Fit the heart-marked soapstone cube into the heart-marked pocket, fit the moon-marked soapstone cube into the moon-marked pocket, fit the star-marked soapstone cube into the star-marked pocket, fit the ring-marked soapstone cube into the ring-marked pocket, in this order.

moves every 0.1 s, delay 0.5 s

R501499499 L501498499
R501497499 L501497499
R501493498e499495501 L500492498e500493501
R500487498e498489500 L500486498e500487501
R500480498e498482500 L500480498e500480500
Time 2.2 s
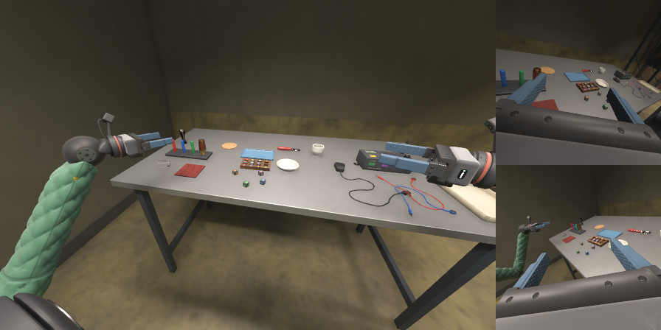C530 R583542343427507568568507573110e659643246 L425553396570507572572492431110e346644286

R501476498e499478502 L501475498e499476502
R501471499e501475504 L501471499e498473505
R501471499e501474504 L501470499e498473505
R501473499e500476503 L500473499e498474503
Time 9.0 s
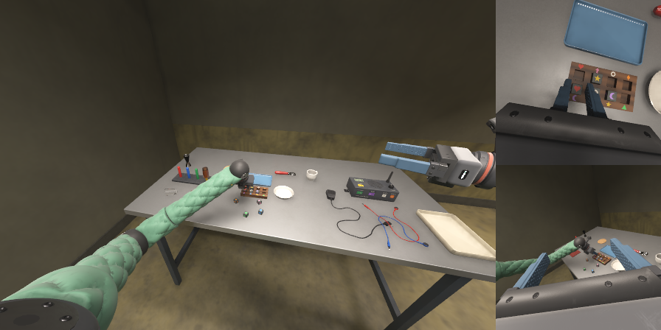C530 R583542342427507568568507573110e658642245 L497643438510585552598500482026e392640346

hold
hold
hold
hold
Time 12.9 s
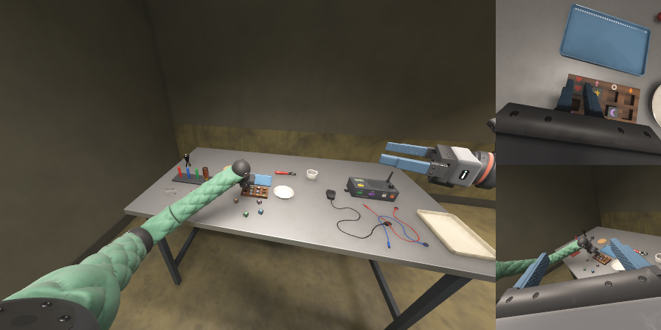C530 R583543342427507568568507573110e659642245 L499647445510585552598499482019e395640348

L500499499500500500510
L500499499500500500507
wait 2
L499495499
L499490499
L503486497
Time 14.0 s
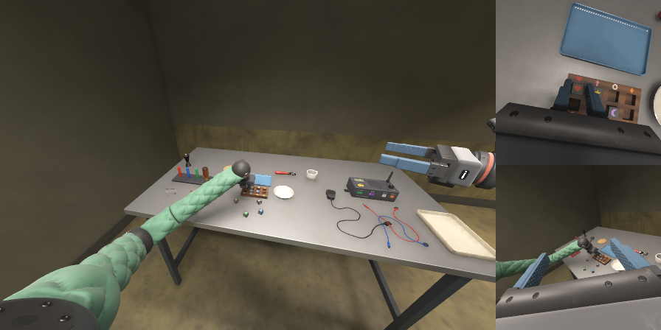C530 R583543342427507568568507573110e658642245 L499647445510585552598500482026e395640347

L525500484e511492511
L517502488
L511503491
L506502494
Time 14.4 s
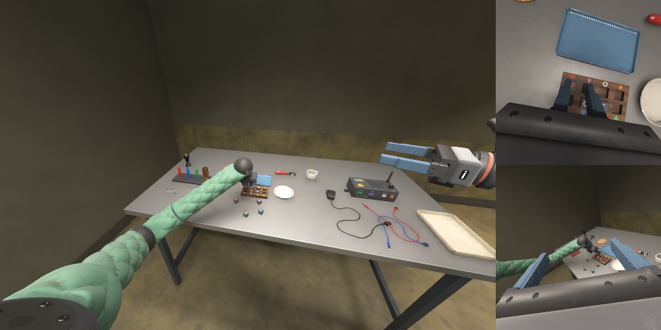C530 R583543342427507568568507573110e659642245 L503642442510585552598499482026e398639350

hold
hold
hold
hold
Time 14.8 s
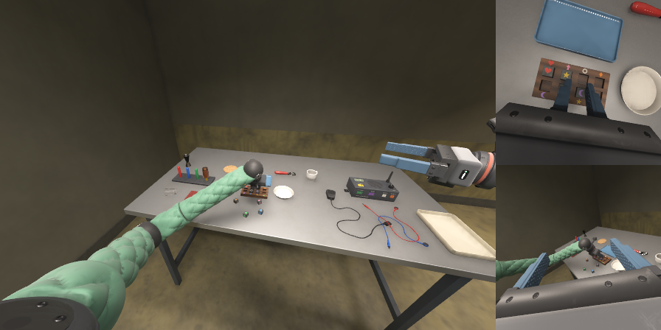C530 R583543342427507568568507573110e658642245 L513642436510585552598500482026e402638353

L499502499
L499506499
L499508499
L499507500
L500505499
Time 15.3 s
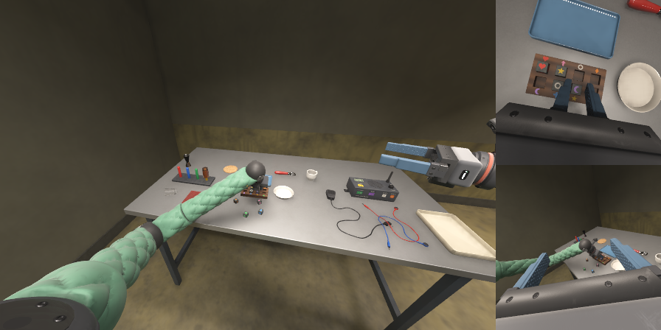C530 R583543342427507568568507573110e658643245 L515643435510585552598500482026e403639352

L500502499
hold
hold
L499499499500500500484
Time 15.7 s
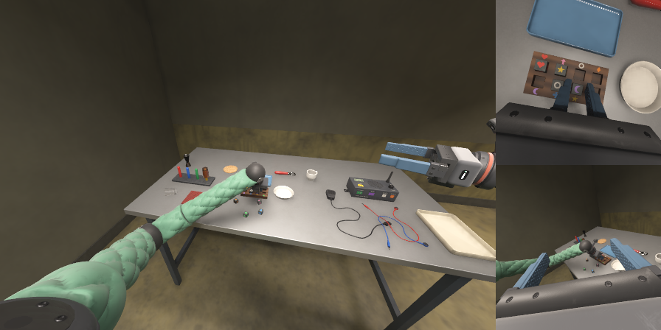C530 R583543342427507568568507573110e658642245 L515646434510585552598500482026e403640352

hold
hold
hold
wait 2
L499497499
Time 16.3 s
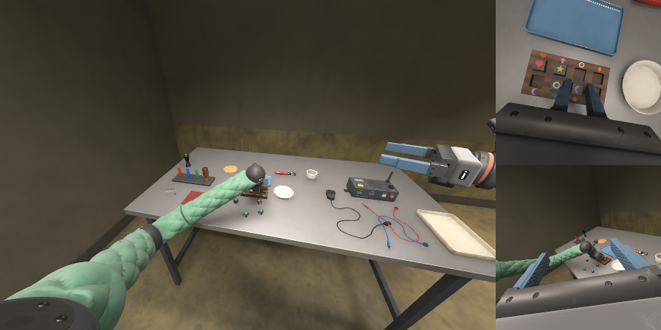C530 R583543342427507568568507573110e658643245 L515647434510585552598500482026e403640351

L499495499
L499492500
L500489500
L498486500
L495482499
L485483501
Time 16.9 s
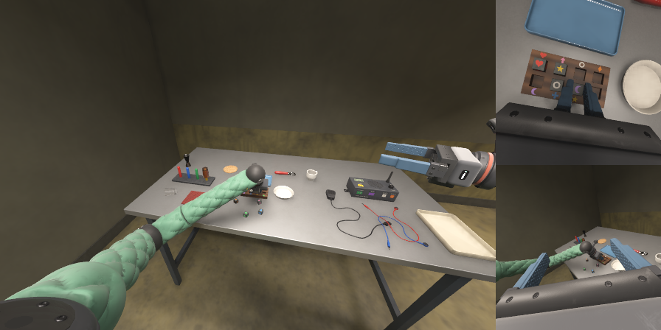C530 R583543342427507568568507573110e658642245 L515647434510585552598500482019e403640351

L472487504
L464495506
L462501506
L470506505
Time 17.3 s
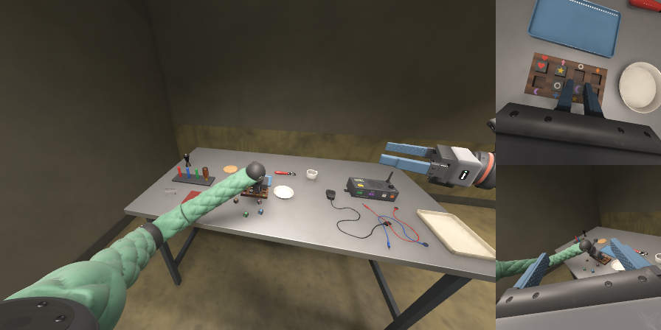C530 R583543342427507568568507573110e658642245 L515644435510585552598500482019e403639352

L484511502
L494510501
L499507500
hold
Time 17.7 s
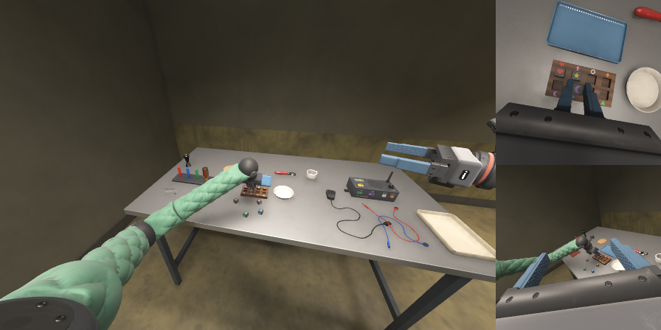C530 R583543342427507568568507573110e658643245 L505639436510585552598500482019e395636351

hold
hold
hold
L500499499
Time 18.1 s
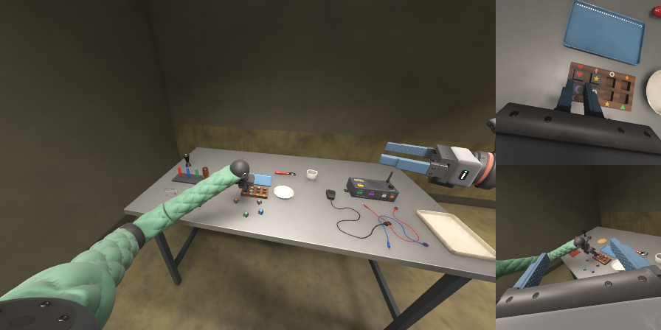C530 R583543342427507568568507573110e659643245 L498642438510585552598500482019e389635348

hold
hold
L500499499
hold
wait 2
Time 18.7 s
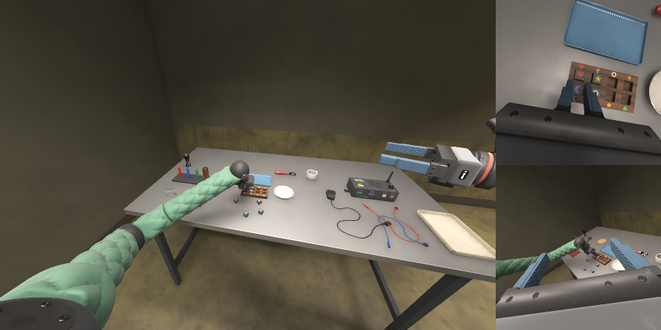C530 R583543342427507568568507573110e659643245 L497644438510585552598500482019e389635348

L500499499
L500501499
L500503499
L499503499
L499503499
L500503499
L500502499
L500501499
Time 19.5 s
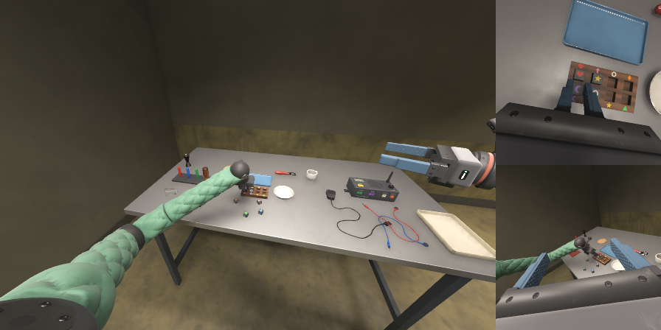C530 R583543342427507568568507573110e659643245 L498644438510585552598500482019e389636348

hold
L500500499
hold
hold
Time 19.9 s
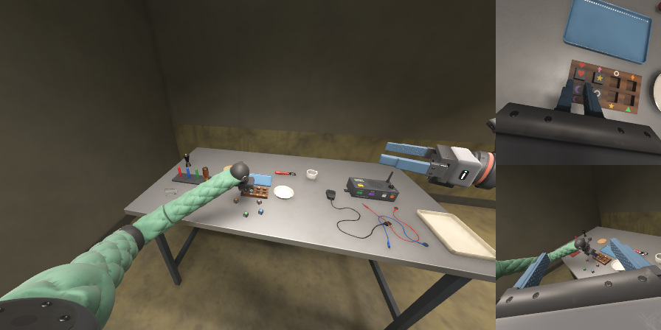C530 R583543342427507568568507573110e659643245 L497647438510585552598500482019e388636347

L500499499500500500510
L500499499500500500507
L499498499
hold
L499495499
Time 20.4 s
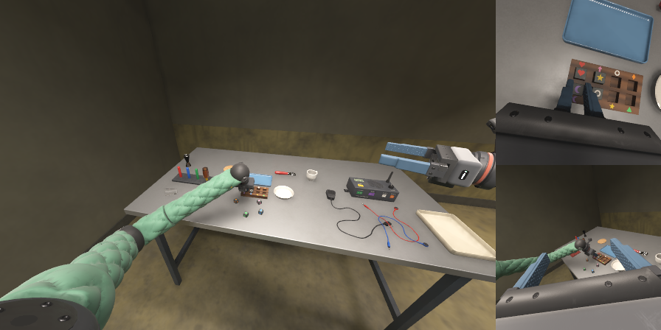C530 R583543342427507568568507573110e659643245 L498647438510585552598500482019e388637347

L500491499
L504487502
L512485505
L518488508
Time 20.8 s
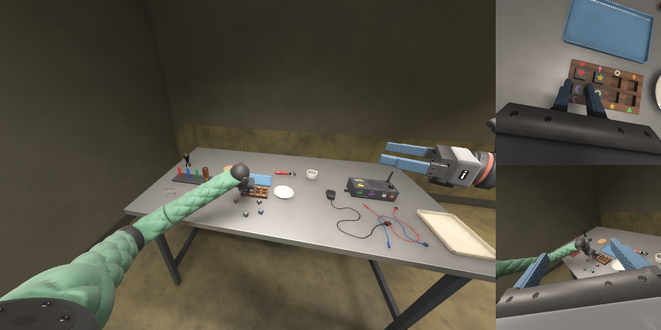C530 R583543342427507568568507573110e658643245 L497647438510585552598500482026e388637347

L521494510
L518500510
L513502506
L507501503
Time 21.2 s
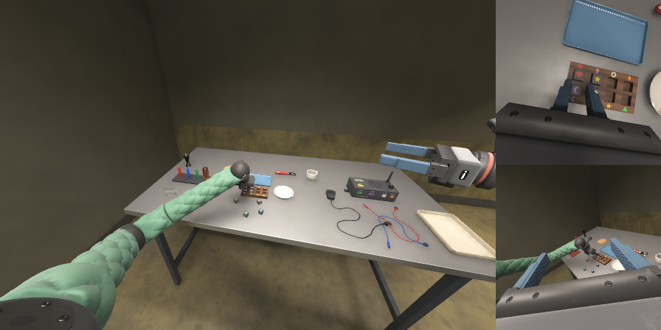C530 R583543342427507568568507573110e659643245 L499644439510585552598500482026e389636348

hold
hold
hold
hold
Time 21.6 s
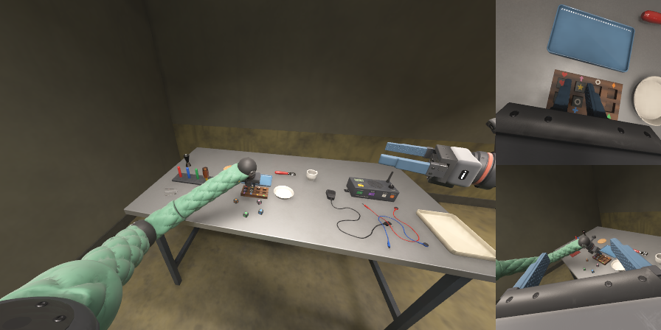C530 R583543342427507568568507573110e658642245 L506643442510585552598500482026e397636352

hold
hold
L498498500
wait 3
L500502499
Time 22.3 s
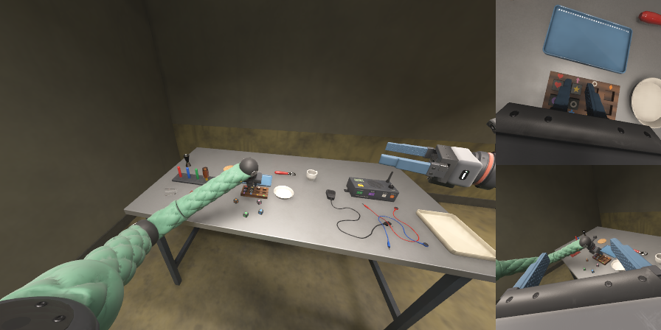C530 R583543342427507568568507573110e658643245 L508643443510585552598500482026e399636353

L500505499
L500508499
L499507499
L499505499
L499502499
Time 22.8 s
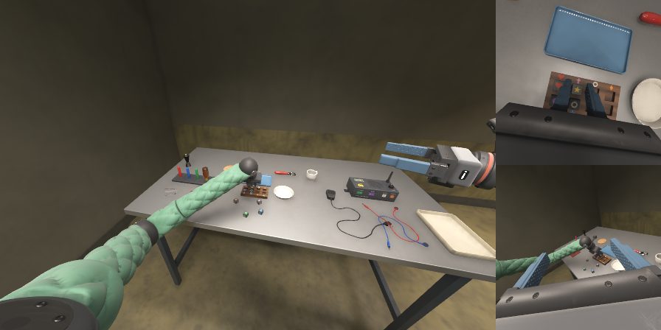C530 R583543342427507568568507573110e658642245 L507643443510585552598500482026e399636353

hold
L500499499
hold
hold
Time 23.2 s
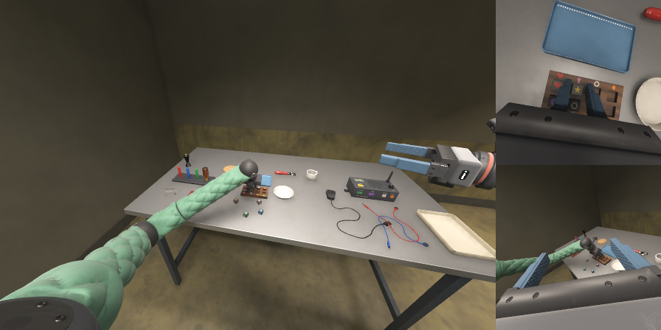C530 R583543342427507568568507573110e658643245 L507646443510585552598500482026e399637352

L499498499500500500484
hold
hold
hold
hold
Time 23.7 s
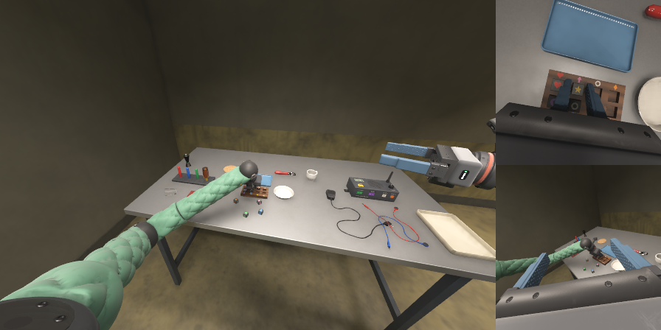C530 R583543342427507568568507573110e658642245 L507647443510585552598500482026e399637352

L500496499
L500494499
L500491499
L500488499
L502483496
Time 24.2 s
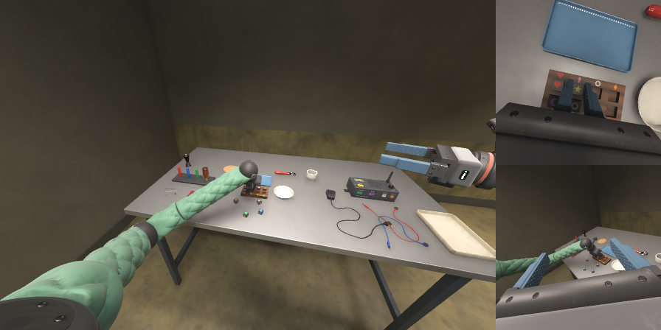C530 R583543342427507568568507573110e658642245 L507647443510585552598500482019e398637352

L506482491
L514488482e514505503
L519496476e517510500
L516506480
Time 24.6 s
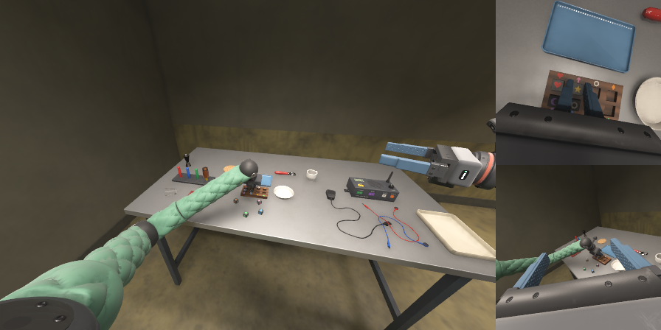C530 R583543342427507568568507573110e658642245 L507645443510585552598500482019e399636352

L508511489
L502510496
L499504499
hold
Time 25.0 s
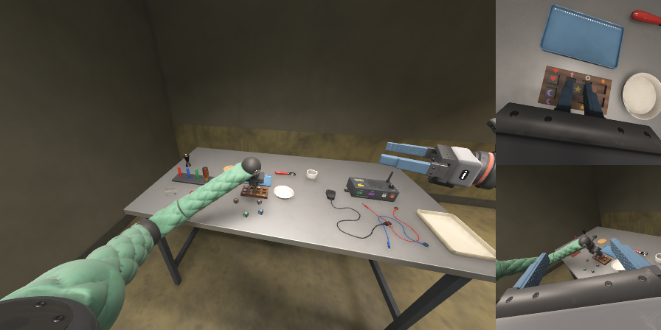C530 R583542342427507568568507573110e659642245 L512640438510585552598500482019e401636354

L499499499
hold
hold
L500500499
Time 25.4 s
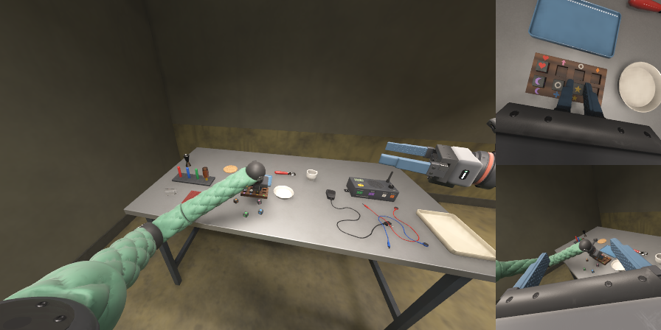C530 R583542342427507568568507573110e658642245 L515644434510585552598500482019e403639352

L499502499
L499503499501500500500
L499503500
L500503500
L499503499
L499503499
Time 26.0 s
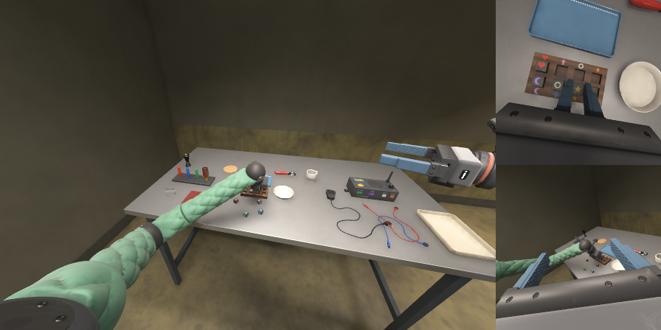C530 R583542342427507568568507573110e658642245 L515644434510585552598500482019e403639352

L499502499
hold
hold
L499500499500500500510
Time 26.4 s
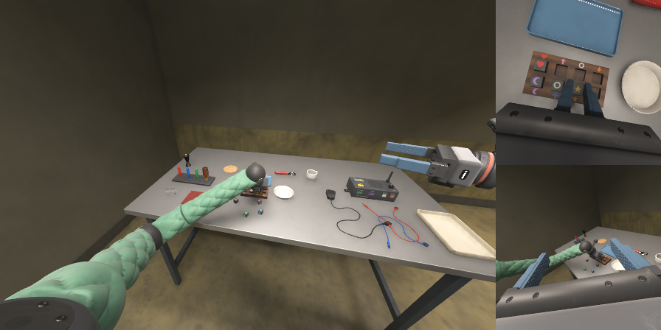C530 R583542342427507568568507573110e658642245 L515646434510584553598500482019e403640352

L499499499500500500507
hold
hold
hold
hold
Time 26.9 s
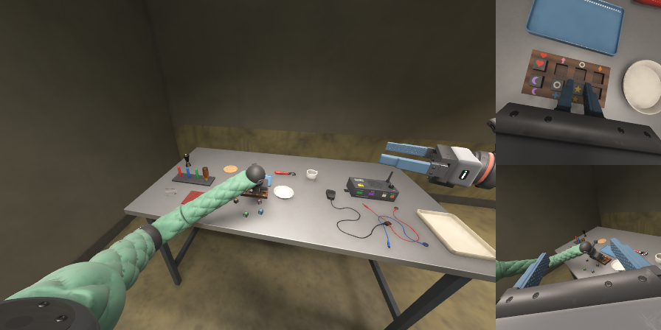C530 R583542342427507568568507573110e658642245 L515647434510584553598500482019e403640351

L500495499
L500490499
L496486500
L489485502
L484488503
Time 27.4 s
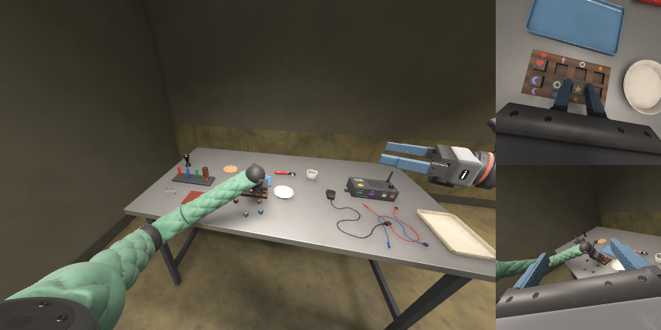C530 R583542342427507568568507573110e658642245 L515647434510584553598500482026e403640351

L481494503
L483500502
L487502502
L493502501
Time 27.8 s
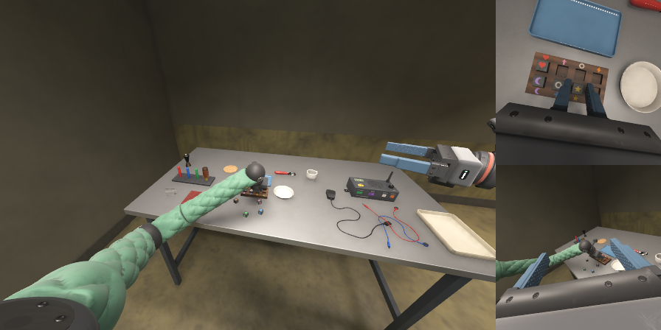C530 R583543342427507568568507573110e658642245 L514644434510584553598500482026e402639352

L496500500
hold
hold
hold
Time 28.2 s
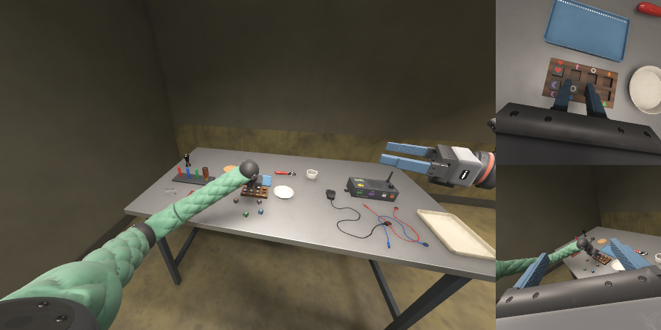C530 R583542342427507568568507573110e659642245 L507642436510584553598500482026e397637351

L499502499499500500500
L499506499
L499508499
L500507499
L500505499
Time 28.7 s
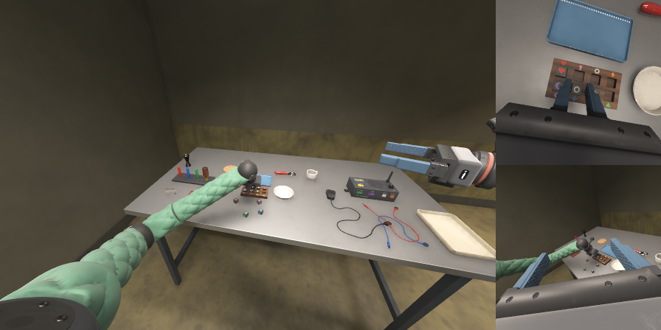C530 R583542342427507568568507573110e658642245 L506643436510584553598500482026e396637350

L500502499
hold
hold
L499499500500500500484
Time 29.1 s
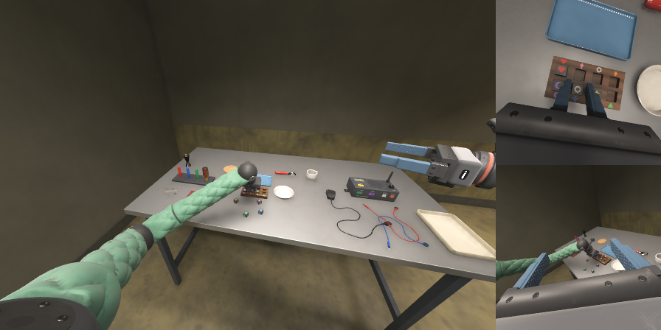C530 R583542342427507568568507573110e659642245 L506646436510585552598500482026e396638350

hold
hold
hold
hold
L500496499
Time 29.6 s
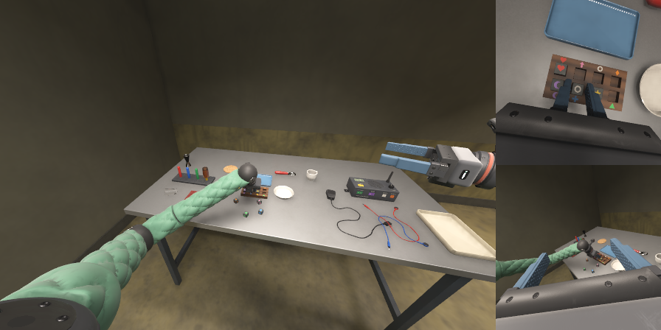C530 R583542342427507568568507573110e659642245 L506647436510585552598500482026e395638349

L500493499
L499490499
L500488499
L503483501
L508482503
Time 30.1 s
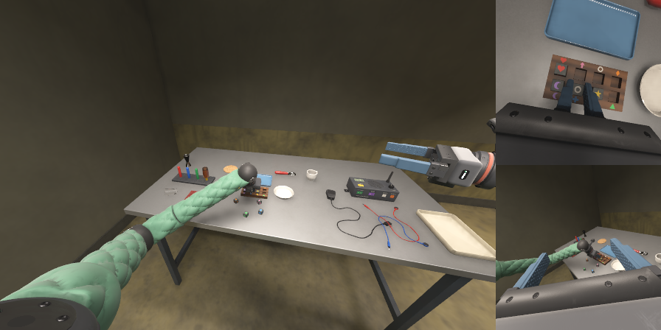C530 R583542342427507568568507573110e659642245 L506647436510585552598500482019e395638349

L519488509
L527496513
L523505511
L512510505
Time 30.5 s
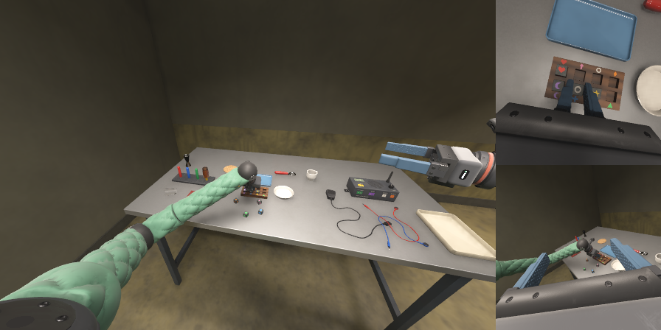C530 R583542342427507568568507573110e659642245 L506644436510585552598500482019e396637350

L502509501
L499505499
hold
hold
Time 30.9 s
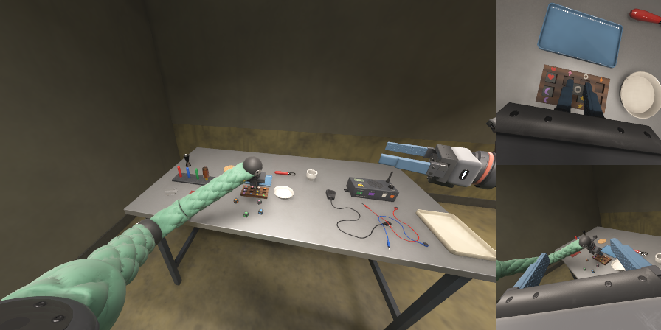C530 R583542342427507568568507573110e659642245 L513640440510585552598500482019e404636355

L500498500
hold
hold
hold
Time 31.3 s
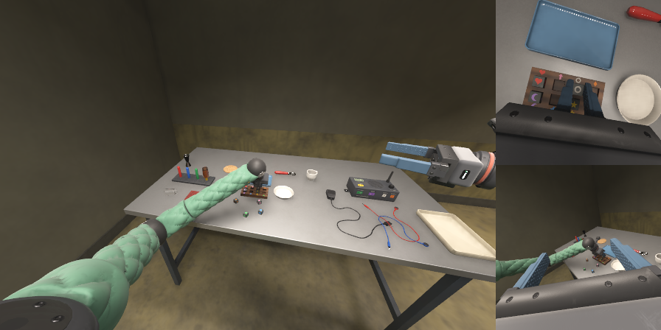C530 R583542341427507568568507573110e658642244 L516644441510585552598500482019e406637355

hold
L498498499
hold
hold
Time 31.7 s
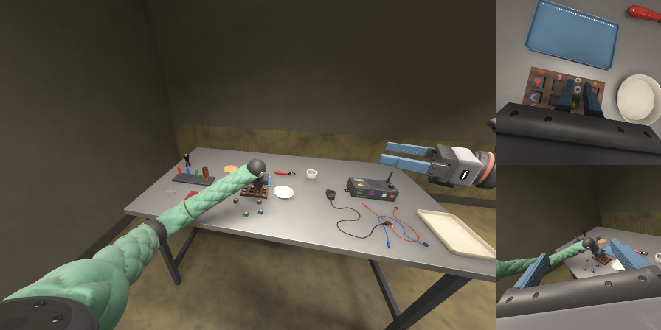C530 R583543342427507568568507573110e658642245 L516644441510585552598500482019e406637355

hold
L500499499
L500500499
L499501500501501500500
L499502500
L499502499
L500502499
L499503499
